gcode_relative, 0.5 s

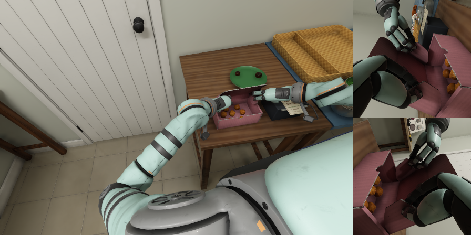R 392 -153 115, 64 5 -76, 30 90 31, 0, tips 13 35 103, 18 46 104, 4 48 104. L 416 -14 115, 58 -28 -76, 4 95 -31, 0, tips 13 -36 103, 17 -46 104, 4 -48 104. Base. Camera 50 226 614, 59 -11 -80, -30 -95 -9

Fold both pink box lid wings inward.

T1 G91 G1 X-12.1 Y-3.3 Z-27.1 A-3.5 B-12.0 C-4.0 S0.4
T1 M100 (thumb) -0.7 -1.0 1.0
T1 M100 (index) -0.3 -0.3 0.3
T1 M100 (middle) 0.0 -2.2 0.2
T2 G91 G1 X-10.3 Y7.6 Z-26.6 A-1.1 B-12.8 C4.5 S0.1
T2 M100 (middle) 0.0 1.1 -0.9
